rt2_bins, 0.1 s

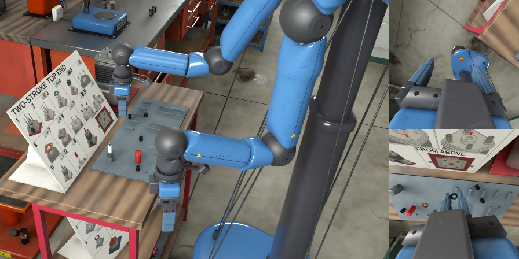R 551 -169 889, 0 1 -100, 8 -100 -1, 18. L 347 347 940, 0 0 -100, 17 -99 0, 94. Base. Camera 309 1145 1775, -1 -81 -58, -100 -4 8

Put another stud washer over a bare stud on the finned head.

0 136 115 139 128 128 122 254 128 128 128 128 128 128 0 128 128 128
